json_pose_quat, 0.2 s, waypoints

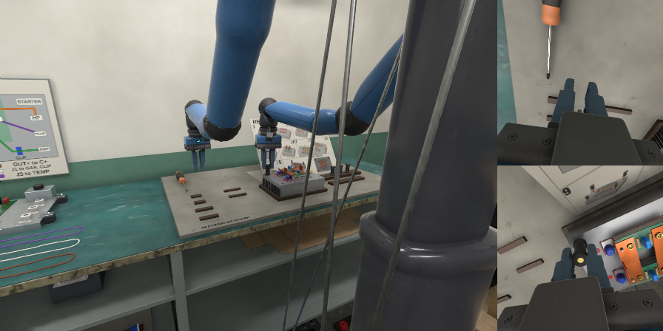R 523 78 113, 2 -1 -100, 0 -100 1, 20. L 582 350 106, 0 0 -100, 26 -96 0, 18. Base. Camera -381 306 386, 95 -16 -28, -17 -99 -1
{"right": {"position": [0.523, 0.078, 0.113], "rotation": [0.004, 1.000, -0.001, 0.008], "gripper": 0.020}, "left": {"position": [0.582, 0.350, 0.106], "rotation": [0.001, -0.991, -0.133, 0.001], "gripper": 0.018}, "base": [0.000, 0.000, 0.000]}

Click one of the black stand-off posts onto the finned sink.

{"right": {"position": [0.523, 0.077, 0.105], "gripper": 0.010}}
